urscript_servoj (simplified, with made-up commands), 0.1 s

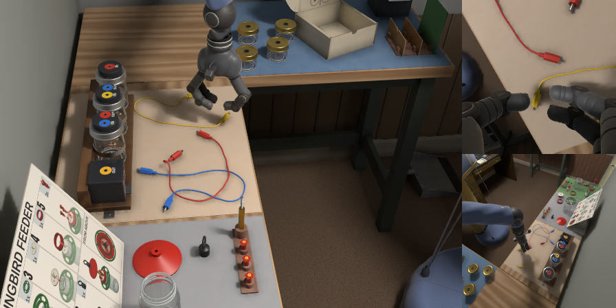R joints 92 57 -118 92 -64 0 172, 746 -514 65, 1 0 -100, 67 -75 0, 24, tips 0 -24 158, 15 23 160, -15 23 160. Torso joints 835. Camera 1262 559 953, -34 -67 -66, -89 45 1
servoj([1.6095, 1.0033, -2.0547, 1.6003, -1.1136, -0.0004, 3.0061])
rq_move(215)
set_thumb([0.000, -0.024, 0.158])
set_index([0.015, 0.023, 0.160])
set_middle([-0.015, 0.023, 0.160])
set_torso([0.835])

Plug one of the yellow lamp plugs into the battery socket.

servoj([1.6039, 1.0042, -2.0550, 1.5979, -1.1090, -0.0019, 3.0031])
